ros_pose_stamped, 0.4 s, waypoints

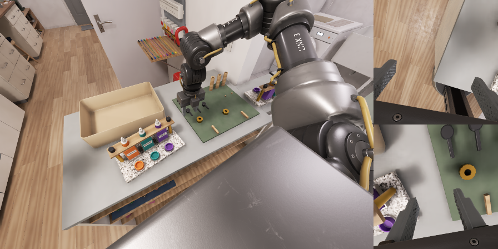R 468 -299 130, 8 0 -100, -12 -99 -1, 51. L 523 357 268, 0 0 -100, 0 -100 0, 110. Base. Head -34 53. Camera 112 -42 604, 50 -34 -80, -56 -83 0
right_pose: {position: {x: 0.4676, y: -0.2989, z: 0.1299}, orientation: {x: -0.997, y: 0.062, z: -0.038, w: 0.002}}
right_gripper: {position: 0.0515}
left_pose: {position: {x: 0.5229, y: 0.3565, z: 0.2678}, orientation: {x: 1.000, y: 0.000, z: 0.000, w: 0.000}}
left_gripper: {position: 0.1100}
base: {forward: 0.0000, left: 0.0000, turn_left: 0.000}
head: {pan: -0.596, tilt: 0.922}

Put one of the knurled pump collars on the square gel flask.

right_pose: {position: {x: 0.4659, y: -0.3691, z: 0.0641}, orientation: {x: -0.999, y: 0.051, z: 0.000, w: 0.002}}
left_pose: {position: {x: 0.5228, y: 0.3569, z: 0.2680}, orientation: {x: 1.000, y: 0.000, z: 0.000, w: 0.000}}
